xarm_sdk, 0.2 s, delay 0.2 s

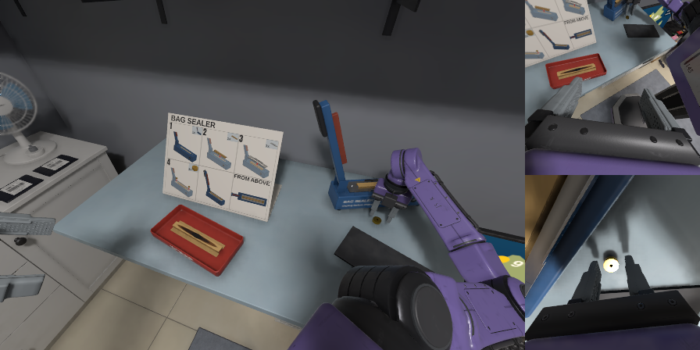R 168 -667 879, -1 -1 -100, -98 -18 1, 40. L 449 47 1167, -22 -75 -62, -97 26 3, 94. Base. Camera 110 -60 1451, 54 -53 -65, -71 -71 0
right.set_servo_cartesian([168.4, -666.5, 878.6, 179.2, -0.2, -79.6])
right.set_gripper_position(366)
left.set_servo_cartesian([448.8, 47.1, 1167.0, 177.0, -51.8, -102.6])
left.set_gripper_position(850)
base.move(0.0, 0.0, 0.0)

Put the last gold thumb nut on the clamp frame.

right.set_servo_cartesian([171.8, -663.3, 875.1, 179.3, -0.1, -76.0])
left.set_servo_cartesian([448.9, 47.0, 1167.1, 177.0, -51.8, -102.6])
base.move(0.0, -0.1, 0.0)
